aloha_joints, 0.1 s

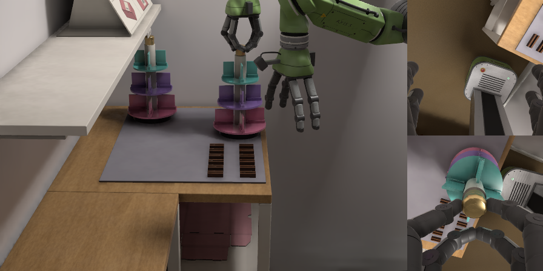R joints -7 -18 81 50 117 152 -72, 485 -146 267, -1 0 -100, -96 -26 1, 22, tips 18 -20 146, 18 19 146, -18 6 142, -18 -5 141. L joints 17 -31 81 61 123 145 -146, 430 301 232, 0 0 -100, 30 -95 0, 126, tips 18 74 147, 18 -74 147, -18 -74 147, -18 74 147. Torso joints 845. Base. Camera 694 1625 721, -5 -93 -37, -100 6 -1
[0.289, -0.537, 1.416, 1.060, 2.141, 2.525, -2.557, 1.00, 0.018, 0.074, 0.147, 0.018, -0.074, 0.147, -0.018, -0.074, 0.147, -0.018, 0.074, 0.147, -0.124, -0.308, 1.419, 0.877, 2.037, 2.653, -1.249, 0.18, 0.018, -0.020, 0.146, 0.018, 0.019, 0.146, -0.018, 0.006, 0.142, -0.018, -0.005, 0.141, 0.845, 0.000, 0.000, 0.000]

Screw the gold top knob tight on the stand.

[0.289, -0.536, 1.413, 1.062, 2.143, 2.522, -2.554, 1.00, 0.018, 0.074, 0.147, 0.018, -0.074, 0.147, -0.018, -0.074, 0.147, -0.018, 0.074, 0.147, -0.120, -0.264, 1.390, 0.855, 2.057, 2.633, -0.721, 0.06, 0.018, 0.002, 0.137, 0.018, -0.012, 0.131, -0.018, -0.010, 0.133, -0.018, 0.011, 0.133, 0.846, 0.000, 0.000, 0.000]
